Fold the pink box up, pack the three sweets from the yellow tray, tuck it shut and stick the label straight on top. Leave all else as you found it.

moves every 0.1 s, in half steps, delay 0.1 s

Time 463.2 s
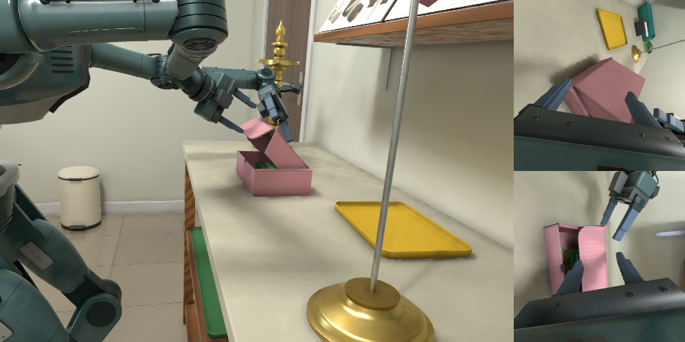C514 R496529501572549549540413527060e476480406 L520539523525556421455434439100e432506552

hold
L501502502500500500500
L503504497
L516512471500498500500
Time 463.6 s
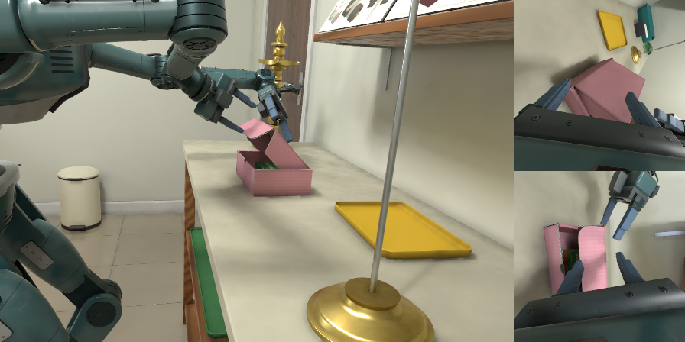C514 R496529501572549549540413527060e476480406 L520540523525556421455434439100e432506552

L529524443500494500500
L534532430502492499500
L533534433502492499500
L525530443
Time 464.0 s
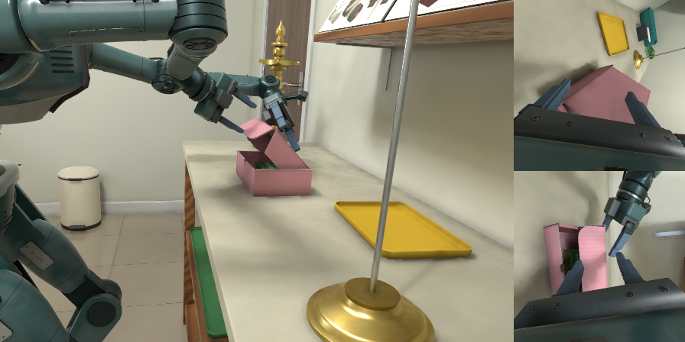C514 R496529501572549549540413527060e476480406 L527545509529556422458435437100e436510546

L511528456499498503500e507510482
L494516472497494508500e491508510
L482502484494490511500
L485498496495492509500
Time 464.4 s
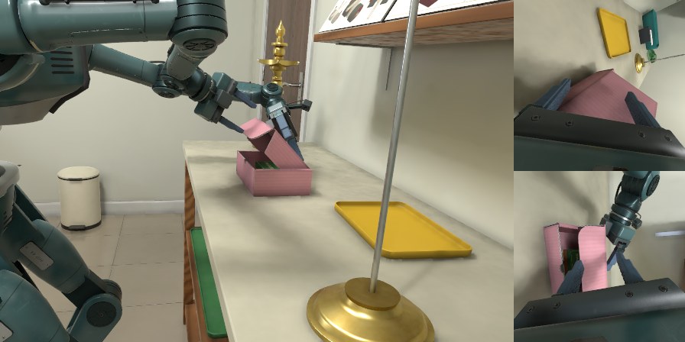C514 R496529501572549549540413527060e476481406 L526549502530556423464431437100e434512547

L493500499
hold
hold
R505510506505498496500 L497504499502504499500
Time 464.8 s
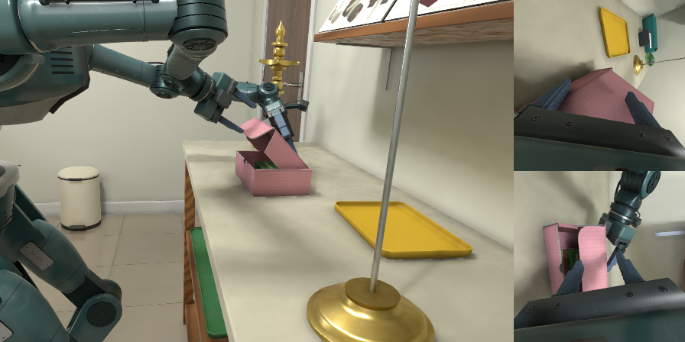C514 R496529501572549549541413527060e476480406 L525549502530555423466430437101e434512548

R510518513507496490500 L496504500503504497500
R510522517509494490500 L496504500502504495500
R510522517509496490500 L496504500502506495500
R512530512509498490500 L494506501503508492500
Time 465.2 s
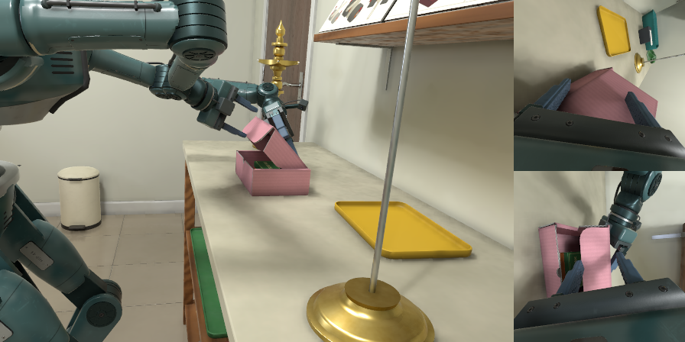C514 R498533504574541553533409524060e477486407 L525549502530556423461433437101e433512548

R512538508509498490500 L491508500505510487500
R508536503507498492500 L490510502508512483500
R503530501e499520503 L490510502508514483500
R501522497501502497500e498510510 L489510500506514484500
